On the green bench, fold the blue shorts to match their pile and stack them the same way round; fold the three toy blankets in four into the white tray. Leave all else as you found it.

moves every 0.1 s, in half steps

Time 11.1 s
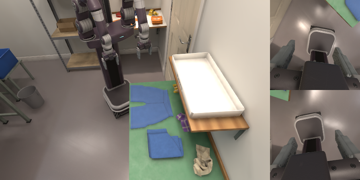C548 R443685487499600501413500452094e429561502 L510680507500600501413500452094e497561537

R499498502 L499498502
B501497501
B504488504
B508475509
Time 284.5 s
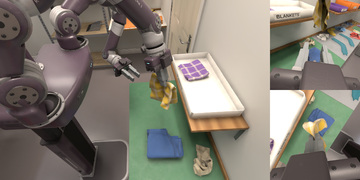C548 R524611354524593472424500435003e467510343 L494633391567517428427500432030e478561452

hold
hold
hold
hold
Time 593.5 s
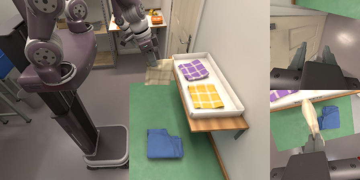C548 R516605380532594488497489401005e460495373 L500649494550587501413550499041e462530486

R514440441
R522446439495502497500
R540450436493502496500
R557454436493502496500
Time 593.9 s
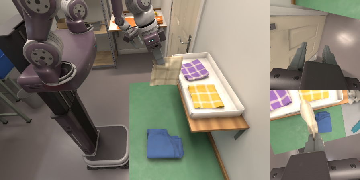C548 R521596370534593485496486401005e455492366 L500649494550587501413550499041e462530486

R567462438493502496500
R572472441494502494500
R577484445493502496500
R580494452493502496500
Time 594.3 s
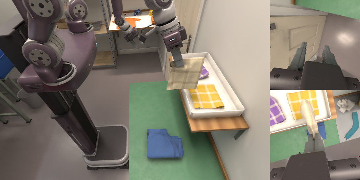C548 R539590357535592481495482402005e461495362 L500649494550587502413550499041e462530486

R582500456
R586502458496502495500
R584506464493502496500
R579512468493502496500
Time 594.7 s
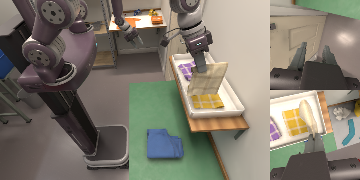C548 R554591350536591478493479402005e474503360 L500649494550587502413550499041e462530486

R574530474495502497500
R563546479495502497500
R538536487
R514514496
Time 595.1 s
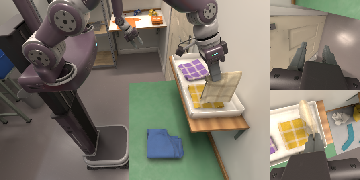C548 R567599345536590475492476403005e484514359 L500649494550587502413550499041e462530486

hold
hold
hold
hold
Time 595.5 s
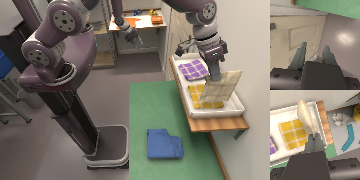C548 R567598346537589475492476403005e484514359 L500649494550587502413550499041e462530486

hold
hold
hold
hold
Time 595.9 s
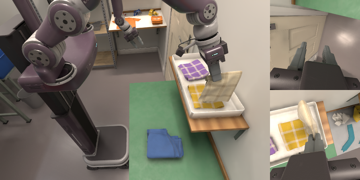C548 R567599346537589475492476403005e485514359 L500649494550587502413550499041e462530486

hold
hold
hold
hold
R498510492498506499500
